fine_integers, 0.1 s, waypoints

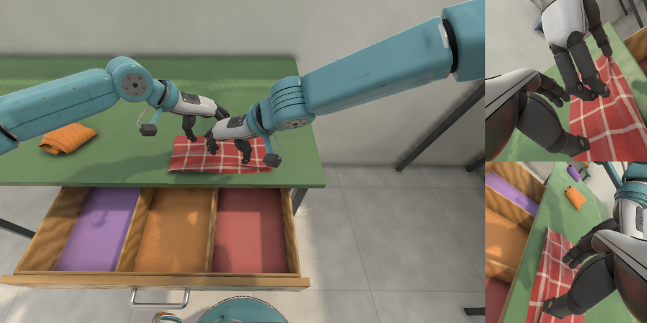R 489 33 868, 8 6 -100, 35 93 8, 65, tips 15 7 124, 21 87 126, 4 87 125. L 559 90 871, 9 -6 -99, -35 93 -9, 64, tips 15 -7 124, 21 -86 126, 4 -87 125. Base. Head 0 54. Camera 168 0 1286, 58 0 -81, 0 -100 0
48901,3266,86800,5591,30188,1095,6493,1491,665,12426,2068,8661,12569,429,8656,12541,55863,8997,87064,-5589,30082,-1220,6423,1541,-709,12421,2109,-8608,12569,408,-8657,12514,0,0,0,-3,9478

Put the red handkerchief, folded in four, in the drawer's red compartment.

49517,4117,86897,4409,30475,851,6541,1482,700,12426,2064,8666,12566,431,8660,12537,56398,8307,86989,-4162,30502,-971,6490,1538,-713,12417,2106,-8629,12569,465,-8625,12555,57,-27,-4,-77,9462
